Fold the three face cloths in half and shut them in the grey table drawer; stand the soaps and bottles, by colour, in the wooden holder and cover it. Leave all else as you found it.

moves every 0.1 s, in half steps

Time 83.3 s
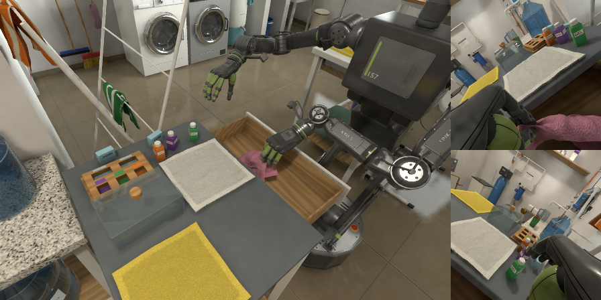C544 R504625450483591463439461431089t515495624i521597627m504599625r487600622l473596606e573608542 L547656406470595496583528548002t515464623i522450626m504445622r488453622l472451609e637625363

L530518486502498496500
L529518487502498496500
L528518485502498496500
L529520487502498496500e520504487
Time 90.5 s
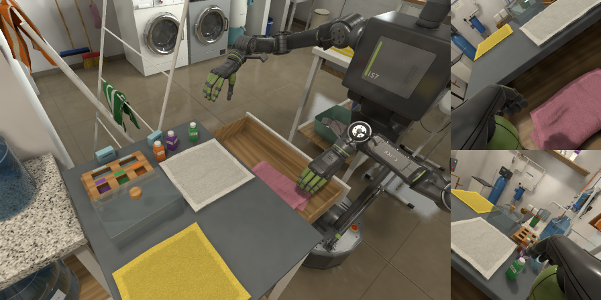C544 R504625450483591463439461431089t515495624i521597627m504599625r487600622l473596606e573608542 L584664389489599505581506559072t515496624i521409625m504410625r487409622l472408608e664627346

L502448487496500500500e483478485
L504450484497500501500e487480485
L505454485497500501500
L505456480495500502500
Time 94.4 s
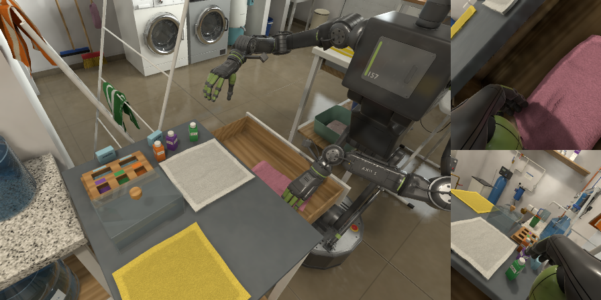C544 R504625450483591463439461431089t515495624i521597627m504599625r487600622l473596606e573608542 L576686385508600504588492548072t515496624i521409625m504410625r487409622l472408608e658628350

hold
L502498501500500500500
L502498501
hold
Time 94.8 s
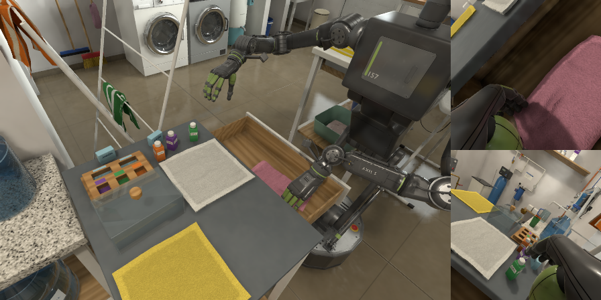C544 R504625450483591463439461431089t515495624i521597627m504599625r487600622l473596606e573608542 L576686385508600504588491548072t515496624i521409625m504410625r487409622l472408608e658628350

L503498499
L503500499
L503502499
hold
L502502501
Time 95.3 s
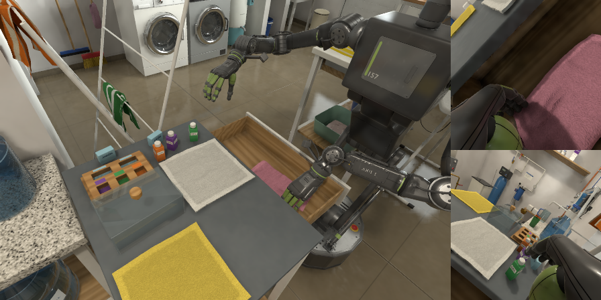C544 R504625450483591463439461431089t515495624i521597627m504599625r487600622l473596606e573608542 L576687385508600504588491548072t515496624i521409625m504410625r487409622l472408608e658628350

L502502501
hold
L503502499
hold
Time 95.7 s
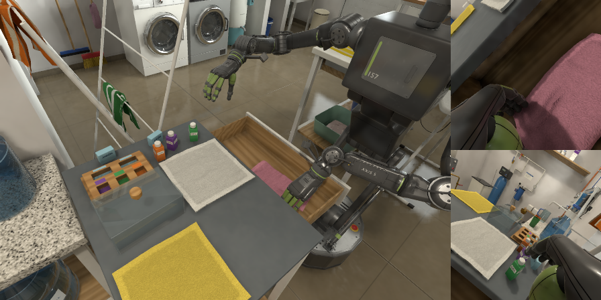C544 R504625450483591463439461431089t515495624i521597627m504599625r487600622l473596606e573608542 L576687385508600504588491548072t515496624i521409625m504410625r487409622l472408608e658628350

L503502499
hold
Li500501500
hold
L504502500
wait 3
L506500501501498498500
L508502502
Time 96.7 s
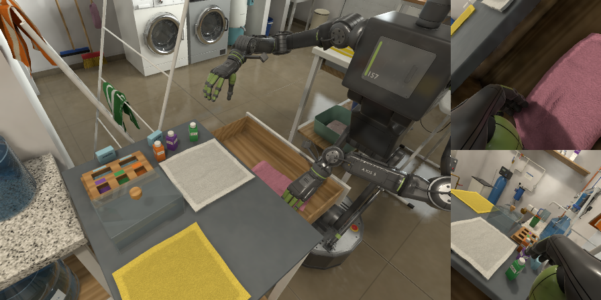C544 R504625450483591463439461431089t515495624i521597627m504599625r487600622l473596606e573608542 L576687385507600504587492548072t515496624i521410625m504409625r487409622l472408608e658628350

L512502504501496498500i499500500m500500501
L516500504501492498500
L518500504501492498500i499501500m500501501
L518502504501492498500i500501500m500502500
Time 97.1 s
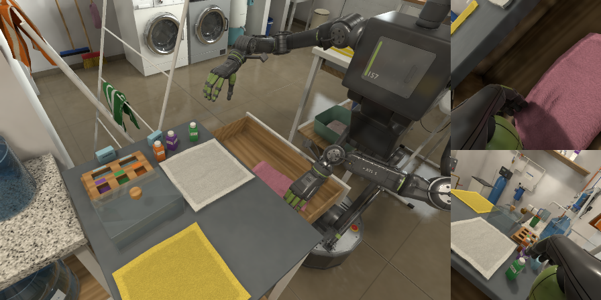C544 R504625450483591463439461431089t515495624i521597627m504599625r487600622l473596606e573608542 L578687386507600504585492551073t515496624i520409625m504408626r487409622l472408608e659629351

L518502504501492498500
L517500506501494498500m500502500
L517500506501494498500
L515500505503492499500
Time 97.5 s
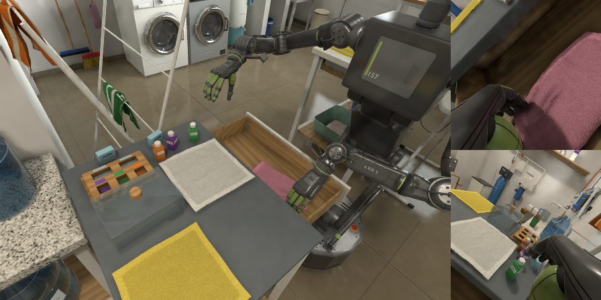C544 R504625450483591463439461431089t515495624i521597627m504599625r487600622l473596606e573608542 L581687387508600505583491555072t515496624i521410625m504409625r487409622l472408608e660630352

L515500505500492500500
L517500506500492500500
L516500508501492498500m500501500
L515500505501492498500
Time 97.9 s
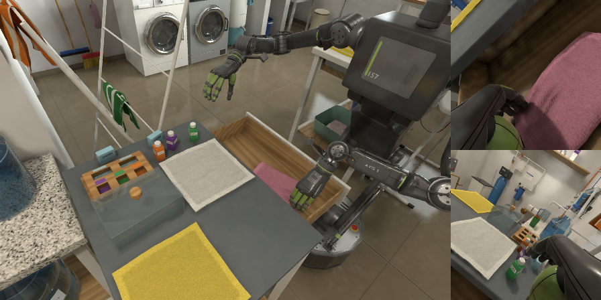C544 R504625450483591463439461431089t515495624i521597627m504599625r487600622l473596606e573608542 L583687388507600505580491560072t515496624i521410625m504410625r487409622l472408608e662632353

L515500505500494500500i501501500
L515500505500494500500
L513500506501494498500
L509500504501496498500
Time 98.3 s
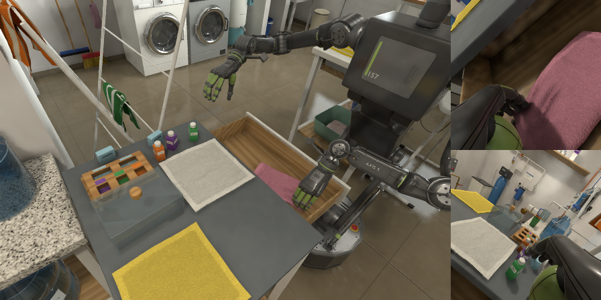C544 R504625450483591463439461431089t515495624i521597627m504599625r487600622l473596606e573608542 L586687389507600506576491564071t515496624i522410625m504410625r487409622l472408608e663633354

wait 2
Li499500500
hold
L503496499500500500500m499500500
L502486501
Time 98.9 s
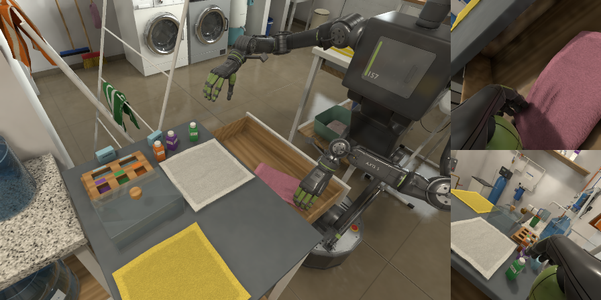C544 R504625450483591463439461431089t515495624i521597627m504599625r487600622l473596606e573608542 L587687390508600505576491564071t515496624i521410625m504410625r487409622l472408608e663633354

L502474501501500503500
L500456500
L499444497498502504500m501500500
L500440496498502504500
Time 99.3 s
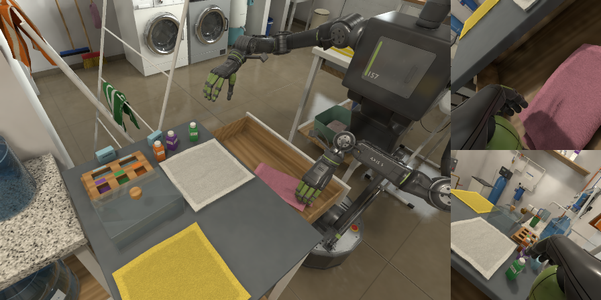C544 R504625450483591463439461431089t515495624i521597627m504599625r487600622l473596606e573608542 L586677390505600505577493564071t515496624i521410625m504410625r487409622l472408608e662632353

L500440496498502504500e490484484
L499438493497504505500e489480481
L497438492496506507500e492480480
L496438489498506508500e494480481
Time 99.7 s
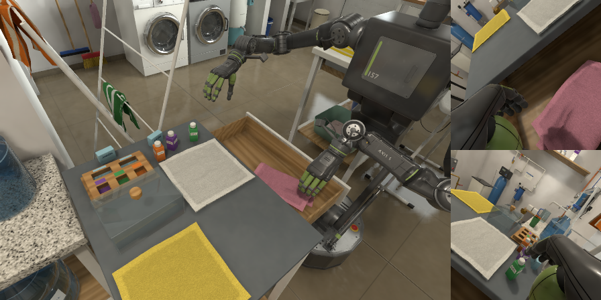C544 R504625450483591463439461431089t515495624i521597627m504599625r487600622l473596606e573608542 L585664388501600503579498561071t515496624i521410625m504410625r487409622l472408608e661628349

L498440486498504508500e494480481
L497442483498504508500
L496446482496506507500
L496450478496504507500
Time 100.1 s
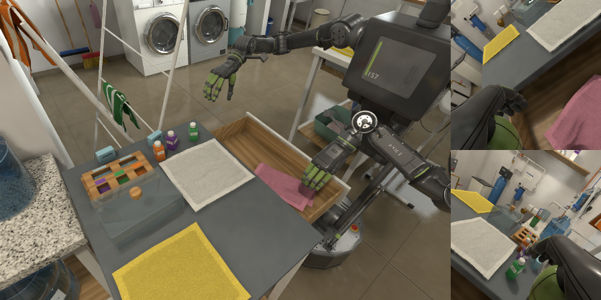C544 R504625450483591463439461431089t515495624i521597627m504599625r487600622l473596606e573608542 L584654385496600501581503559071t515496624i521410625m504410625r487409622l472408608e660624345

L500456473496500507500
L503458463495500506500
L504460457495500506500
L504462448496500507500
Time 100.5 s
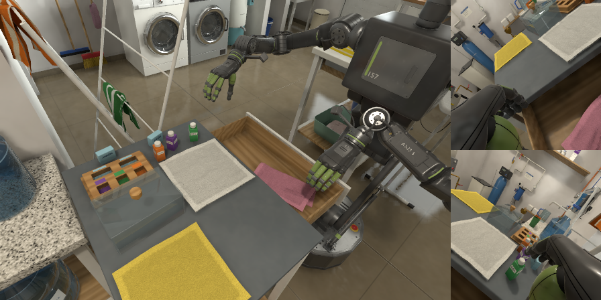C544 R504625450483591463439461431089t515495624i521597627m504599625r487600622l473596606e573608542 L583644376490599498581509558071t515496624i521410625m504410625r487409622l472408608e662619340

L506466447496500507500
L504474455496500504500
L505482467496500503500e516480481
L503490481
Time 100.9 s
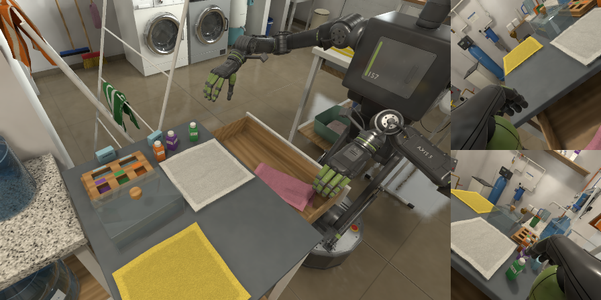C544 R504625450483591463439461431089t515495624i521597627m504599625r487600622l473596606e573608542 L584639366487599495580513558071t515496624i521410625m504410625r487409622l472408608e667615335

hold
hold
hold
R519500489503500499500t500513500i500495498m500488500r500489500l499495502
R537504476505498498500
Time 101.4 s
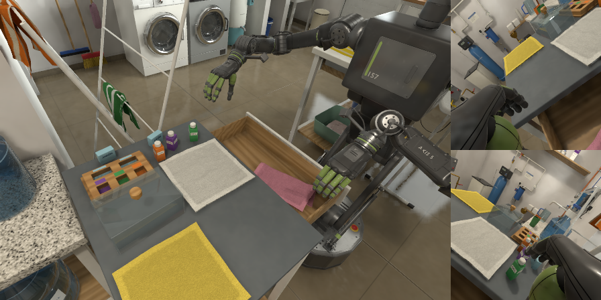C544 R505625450483591463439461431089t515495624i521597627m504599625r487600622l473596606e573608542 L584639366487599495580513558071t515496624i521410625m504410625r487409622l472408608e668614335

R555510462508496497500t500513500m500488500r500489500l499494502
R567518455511496496500t500505500i500492499l500496501
R572522453512496495500i500494500m500497500r500496500
R572526455512496495500t500501500i500493500
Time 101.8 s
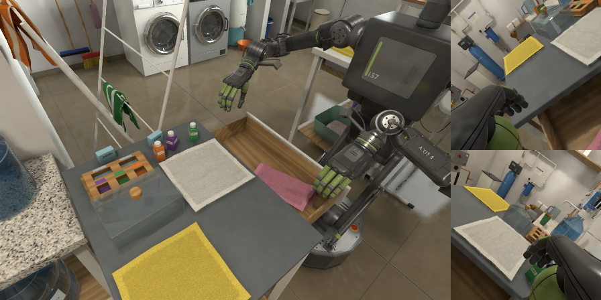C544 R519629441487595470440469426063t515509624i521587625m504585625r487587622l474584611e571610540 L584639366487599495580513558071t515496624i521410625m504410625r487409622l472408608e668614335

R569530456512496495500t500505500i500499500m500499500
R567532460512496495500t500501500i500499500
R569534461512496495500
R570538459512494495500t500498500
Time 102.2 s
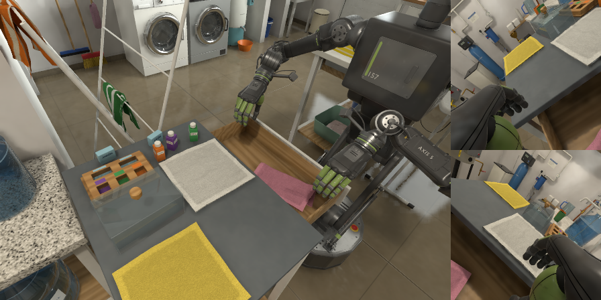C544 R533637432492597479441478422059t515511624i521585625m504585625r487585622l474583611e570617533 L584639366487599495580513558071t515496624i521410625m504410625r487409622l472408608e668614335

R569544461511494496500
R567550464511496496500
R565554468512496495500
R559558471512494495500
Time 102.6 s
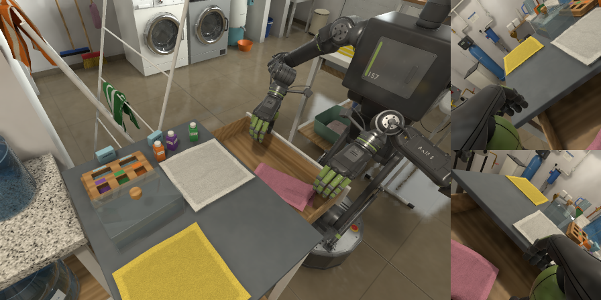C544 R548648424496599487443487419060t515510624i521585625m504585625r487585622l474583611e572627523 L584639366487599495580513558071t515496624i521410625m504410625r487409622l472408608e668614335

R547562477509496496500
R537566485506498496500
R531574491505498498500
R525578495504498497500
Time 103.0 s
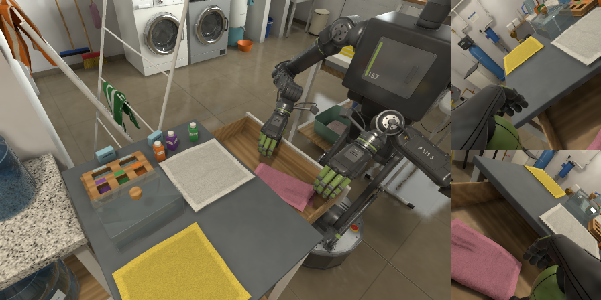C544 R556661421499600492445493417060t515510624i521585625m504585625r487585622l474583611e578634519 L584639366487599495580513558071t515496624i521410625m504410625r487409622l472408608e668614335

R517564497
R511548501
R505526503
R502506501
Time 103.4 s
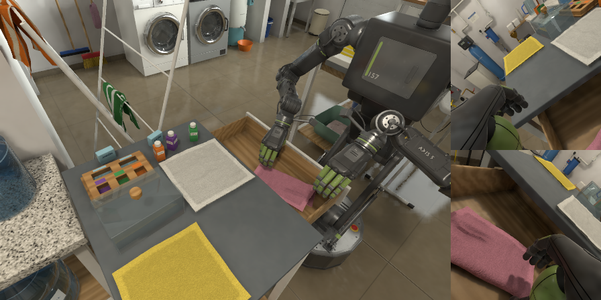C544 R559675420500600494445495416060t515510624i521585625m504585625r487585622l474583611e583636519 L584639366487599495580513558071t515496624i521410625m504410625r487409622l472408608e668614335

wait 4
R500496500
hold
hold
hold
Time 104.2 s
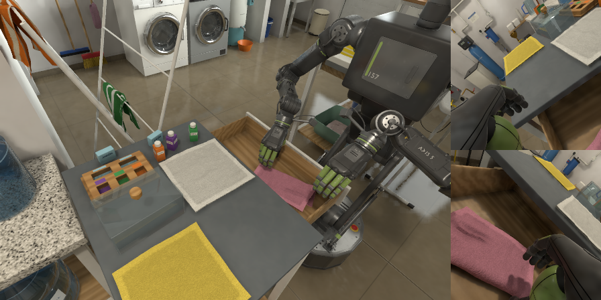C544 R559675420500600493445494416060t515510624i521585625m504585625r487585622l474583611e583636519 L584639366487599495580513558071t515496624i521410625m504410625r487409622l472408608e668614335

R501506503
R499514502
R499524502
R499530502502502501500
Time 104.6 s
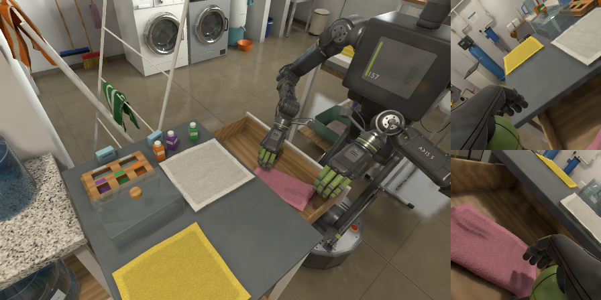C544 R558679421500600494445495417060t515510624i521585625m504585625r487585622l474583611e583636520 L584639366487599495580513558071t515496624i521410625m504410625r487409622l472408608e668614335

R499532502
R497530501500500500500
R499526502
R499518502
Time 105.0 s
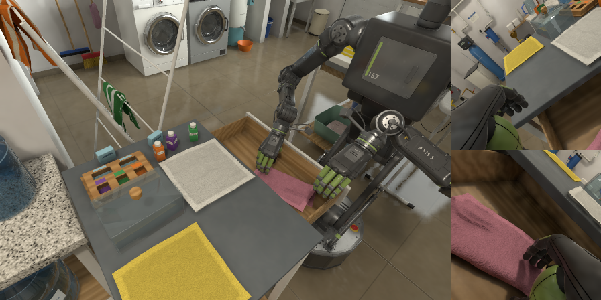C544 R557685421500600494445495417060t515510624i521585625m504585625r487585622l474583611e585637519 L584639366487599495580513558071t515496624i521410625m504410625r487409622l472408608e668614335

R501508503
R502502501
hold
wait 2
R502498501
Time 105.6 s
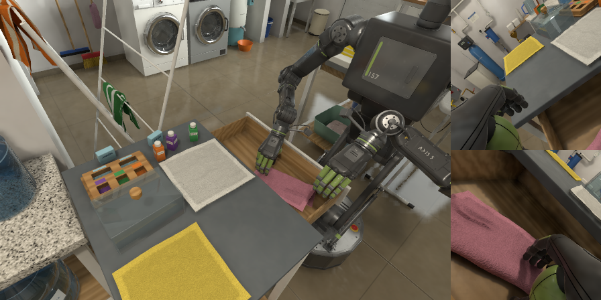C544 R557686421500600494445495417060t515510624i521585625m504585625r487585622l474583611e586637519 L584639366487599495580513558071t515496624i521410625m504410625r487409622l472408608e668614335

R502502501
R502504501
R502504501
R502502501
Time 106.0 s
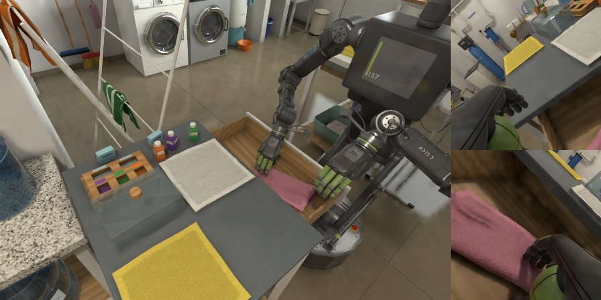C544 R557687421500600494445495417060t515510624i521585625m504585625r487585622l474583611e586637519 L584639366487599495580513558071t515496624i521410625m504410625r487409622l472408608e668614335

R502502501
R502504501
R503504499
R503504499i500499500
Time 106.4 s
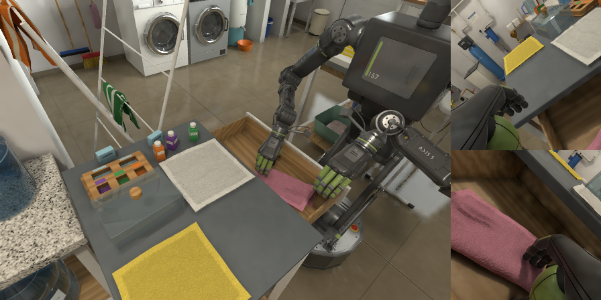C544 R557688421500600494445495417060t515510624i521585625m504584625r487585622l474583611e586638519 L584639366487599495580513558071t515496624i521410625m504410625r487409622l472408608e668614335

hold
R502502501 L502498501
Ri501500501
hold
Rm501501501
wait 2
Rt500505500i500496499m500495500r500495500l499503498
Rl499503498
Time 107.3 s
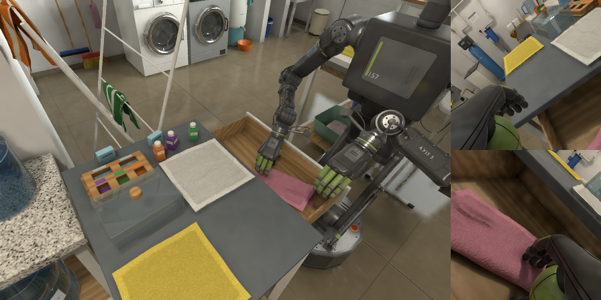C544 R557688421499600494445494417058t515510624i521583626m504583625r487585622l474583611e586638519 L584639366487599495580513558071t515496624i521410625m504410625r487409622l472408608e668614335

Rt500505500i500496500r500495500l499503498
Rt500504500i500495500m500495500r500495500l499503498
Rt500504500i500495500m500495500r500495500l499503498
Rt500504500i500495500r500495500l499507498
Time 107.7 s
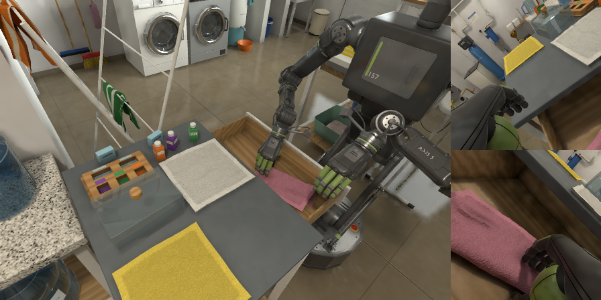C544 R557688420499600494445494417049t515515624i521579625m504579625r487579622l474583611e586638519 L584639366487599495580513558071t515496624i521410625m504410625r487409622l472408608e668614335

Rt500504500i500495500m500495500r500495500
Rt500504500i500495500m500496500r500494500l499507498
Rt500504500i500495500m500496500r500494500
Rt500504500i500495500m500496500r500494500
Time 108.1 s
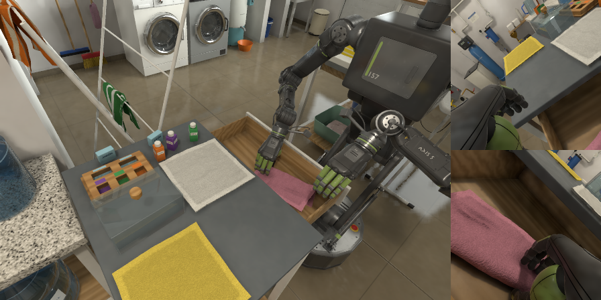C544 R557688420499600494445494417040t515520624i521575625m504574625r487573622l473587610e586638519 L584639366487599495580513558071t515496624i521410625m504410625r487409622l472408608e668614335

R503504504t500504500i500495500m500496501r500494500
Ri500495500m500496501r500494500
Rt500504500i500494500m500496501r500494500
Ri500494500m500495500r500494499
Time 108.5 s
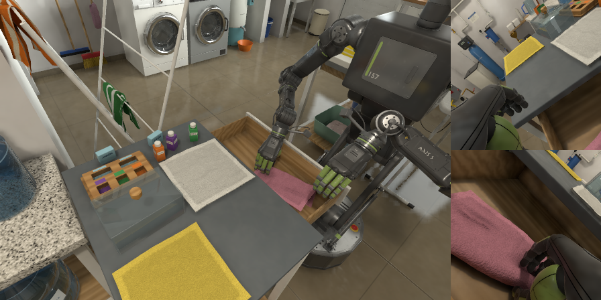C544 R557688420499600493445494417031t516524624i521571626m504570625r488566622l473588609e586638519 L584639366487599495580513558071t515496624i521410625m504410625r487409622l472408608e668614335

Rt499504500i500494500m500495500r500494499
Rt499504500i500493500m500495500r500494500
Rt500504500i500493499m500496500r500495500
R503504504t500504500i500493499m500496500r500495500
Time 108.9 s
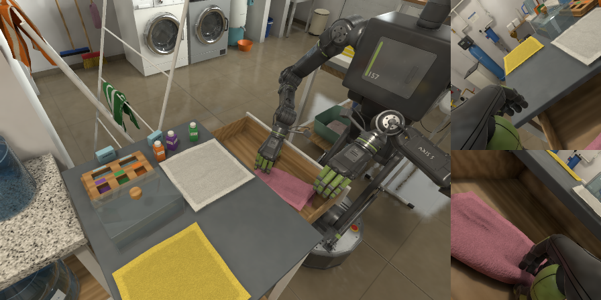C544 R557688420499600493445494417020t515529624i521564626m504563625r488559622l473588609e586638519 L584639366487599495580513558071t515496624i521410625m504410625r487409622l472408608e668614335

Rt500504500i500493500m500496501r500494500
Rt500504500m500496501r500494500
Rt500505500i500494500m500496501r500494500
Rt500505500i500492499m499495500r500494499
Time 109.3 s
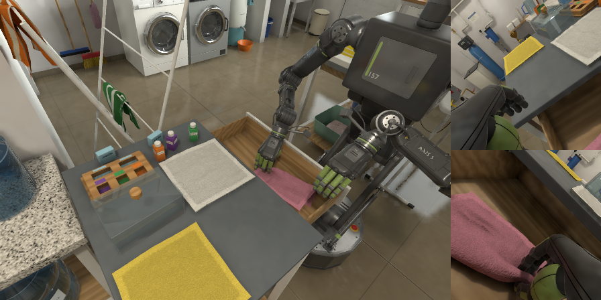C544 R557688420499600493445494417013t515531625i521559626m505559625r488554622l473588609e586638519 L584639366487599495580513558071t515496624i521410625m504410625r487409622l472408608e668614335

R504504506t500506500i500491499m499495500r500494499
Rt500507500i500491499m500494500
Rt500507499i500491498m500494500
Rt500504498i499496498m500494499
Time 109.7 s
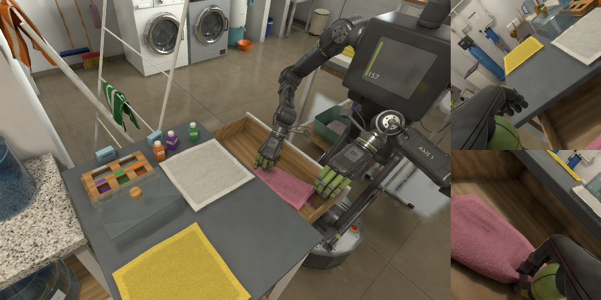C544 R557688420499600493445494417007t515532626i522554627m504554626r488548622l472589609e586638519 L584639366487599495580513558071t515496624i521410625m504410625r487409622l472408608e668614335

Rt502521493i498488495m500495497
R503504504t504535486i497481492m501492495l500501500
Rt506545478i497475488m501489494l500499500
hold
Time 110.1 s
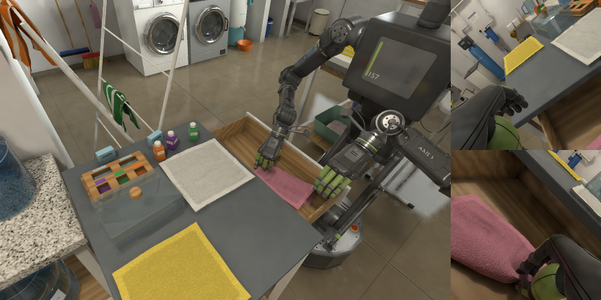C544 R557688421500600494445495417003t514535625i522552626m504553626r488547621l472589609e586638519 L584639366487599495580513558071t515496624i521410625m504410625r487409622l472408608e668614335

hold
Rl500499500
hold
Rl500498500
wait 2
Rl500499500
hold
Rl500499500
Rl500499500
hold
Rl500499500
hold
Rl500499500
R503502504
Rl500499500
R501504503
hold
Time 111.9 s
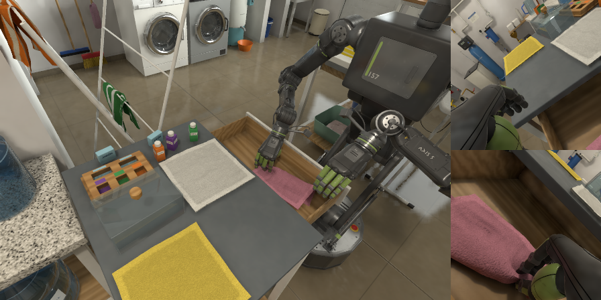C544 R557687421500600494445495417002t514535625i522552626m503553626r488547621l472582610e586638519 L584639366487599495580513558071t515496624i521410625m504410625r487409622l472408608e668614335

Rl500499500
hold
hold
Rl500499500
hold
hold
Rl500499500
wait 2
R502494501
R503486499l500499500
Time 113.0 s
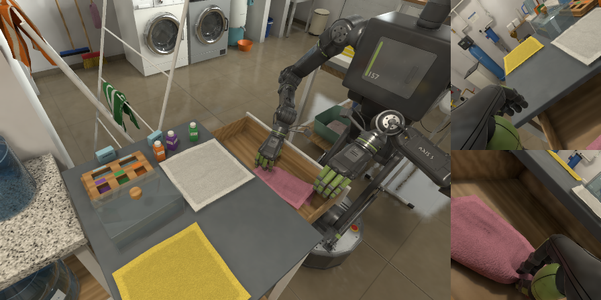C544 R557687421500600494445495417002t514536625i522552626m503553626r488547621l472580610e586638519 L584639366487599495580513558071t515496624i521410625m504410625r487409622l472408608e668614335

R502476496
R503466495497500501500
R504462493l500499500
R502462492
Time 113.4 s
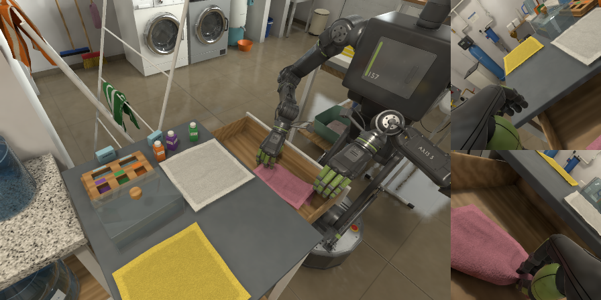C544 R558680419500600493445494417002t514536625i522552626m503553626r488547621l472579609e585637518 L584639366487599495580513558071t515496624i521410625m504410625r487409622l472408608e668614335

R500464491497498501500
R503464490496498500500l500499500
R503464490495498502500
R503464490495498502500
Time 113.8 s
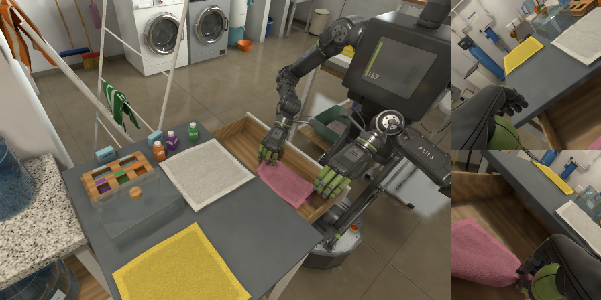C544 R558673417499599490446491416002t514536625i522552626m503554626r488547621l472578609e583637517 L584639366487599495580513558071t515496624i521410625m504410625r487409622l472408608e668614335

R504464488496496500500l500499500
R502464487496496500500
R500466487495496502500
R503466486l501499500
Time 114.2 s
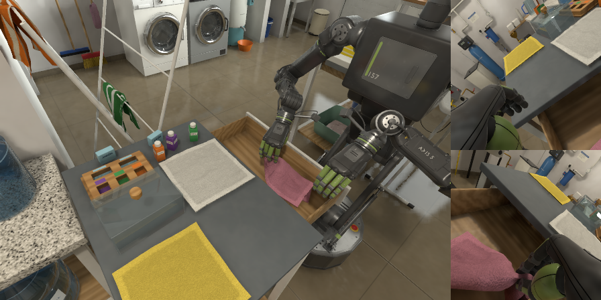C544 R558665414499599486448488415002t514536625i522552626m503554626r488547621l472577609e580636516 L584639366487599495580513558071t515496624i521410625m504410625r487409622l472408608e668614335

R502466487496498503500
R502464487495496502500
R499464488495496502500l500499500
R497464487496496500500
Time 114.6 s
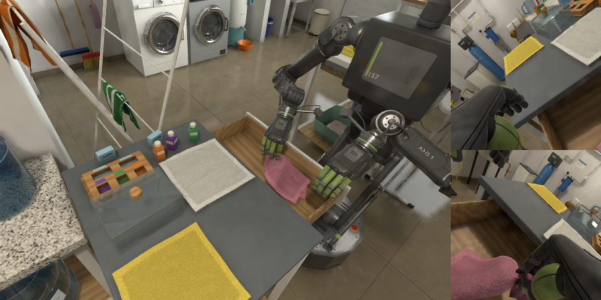C544 R558659411498599484450485415002t514536625i522552626m503554626r488547621l473576609e578636513 L584639366487599495580513558071t515496624i521410625m504410625r487409622l472408608e668614335

R496466489496496500500
R498466490495498502500l500499500
R496466491495498502500
R496464491496496500500
